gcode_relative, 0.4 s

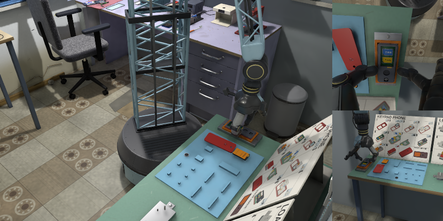R 647 160 33, 0 0 -100, -58 82 1, 45, tips 0 -36 158, 30 124 157, 0 33 160, -30 123 159. Camera 1421 -355 798, -77 20 -61, 26 97 0

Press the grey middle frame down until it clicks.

G91 G1 X-3.0 Y-3.2 Z0.5 A0.0 B0.0 C0.0 S28.8
M100 (thumb) 0.0 6.2 0.0
M100 (middle) 0.0 -5.6 -0.1
